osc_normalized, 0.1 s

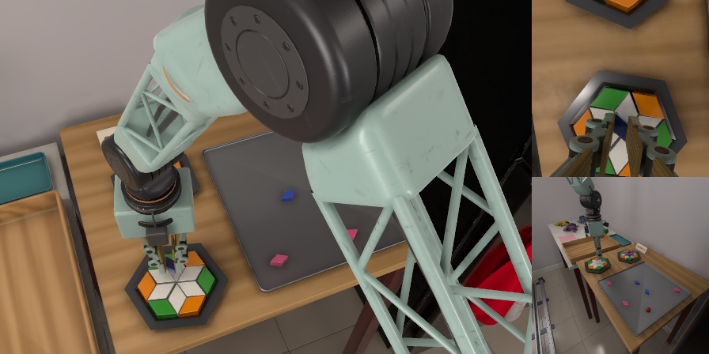R 693 270 81, 1 -1 -100, -25 -97 1, 17. Camera 184 320 1026, 53 -25 -81, -38 -92 4

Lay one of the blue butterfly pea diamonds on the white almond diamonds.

[-0.004, 0.005, -0.001, 0.000, 0.000, 0.000, 0.82]
